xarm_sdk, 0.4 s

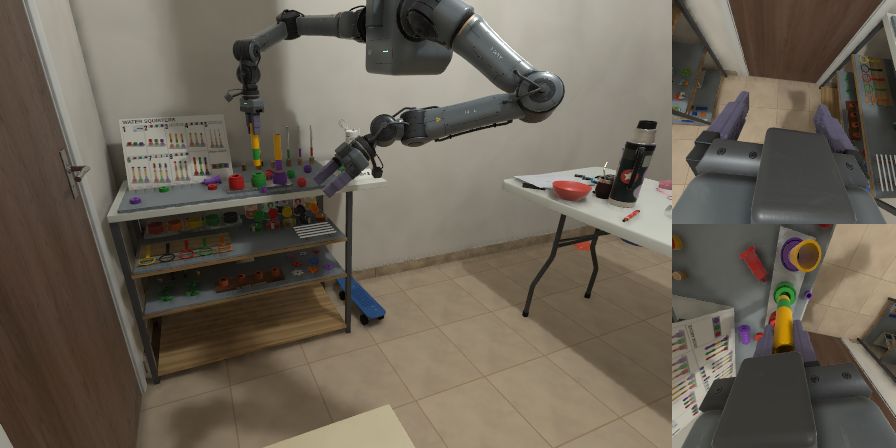R 482 -296 1064, 0 0 -100, -48 88 0, 27. L 358 321 1024, 78 0 -62, 0 -100 0, 94. Base. Camera 584 1218 1326, -25 -88 -41, -96 28 0
right.set_servo_cartesian([482.0, -296.0, 1064.1, 180.0, -0.2, -151.4])
right.set_gripper_position(242)
left.set_servo_cartesian([357.9, 320.8, 1023.8, -179.9, -51.6, 0.0])
left.set_gripper_position(850)
base.move(0.0, 0.0, 0.0)

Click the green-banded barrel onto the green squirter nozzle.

right.set_servo_cartesian([483.9, -290.8, 1045.2, 179.9, 0.0, -151.4])
right.set_gripper_position(0)
left.set_servo_cartesian([357.4, 320.7, 1023.6, -180.0, -51.5, 0.1])
